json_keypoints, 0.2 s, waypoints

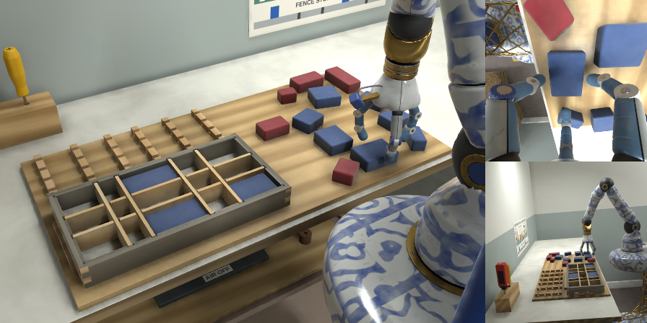R 365 -144 853, 0 -1 -100, 83 -56 1, 74, tips 0 -45 147, 39 22 147, -39 23 147. Base. Camera -208 515 1427, 69 -40 -60, -50 -87 0
{"arm": {"points": [364.9, -143.1, 973.4, 326.6, -117.8, 853.1, 404.1, -170.1, 853.8], "thumb": [0.0, -44.7, 146.7], "index": [38.9, 22.1, 146.7], "middle": [-38.6, 22.8, 146.9]}, "base": [0.0, 0.0, 0.000]}

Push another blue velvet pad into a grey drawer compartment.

{"arm": {"points": [363.9, -142.8, 962.2, 327.3, -118.4, 841.9, 401.7, -168.7, 842.6], "thumb": [0.0, -41.7, 146.7], "index": [35.9, 21.1, 146.7], "middle": [-36.6, 20.8, 146.9]}}
